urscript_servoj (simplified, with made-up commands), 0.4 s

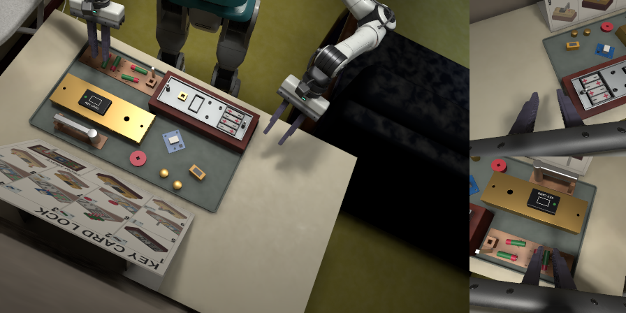R joints 41 55 -41 136 -125 103 62, 408 -241 82, 35 -1 -94, -3 -100 0, 20. L joints 43 63 -32 111 -110 78 11, 530 306 123, 48 -21 -85, -41 -91 0, 41. Torso joints 390. Base. Camera 944 121 1044, -33 9 -94, -21 96 16
right: servoj([0.7234, 0.9579, -0.7227, 2.3669, -2.1735, 1.7990, 1.0830])
right: rq_move(214)
left: servoj([0.7423, 1.0968, -0.5634, 1.9458, -1.9280, 1.3647, 0.1942])
left: rq_move(174)
set_torso([0.390])
set_base([0.000, 0.000, 0.0000])

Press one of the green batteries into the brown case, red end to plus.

right: servoj([0.6444, 0.9713, -0.7577, 2.3694, -2.2314, 1.7535, 1.1259])
left: servoj([0.7437, 1.0966, -0.5635, 1.9464, -1.9281, 1.3658, 0.1938])
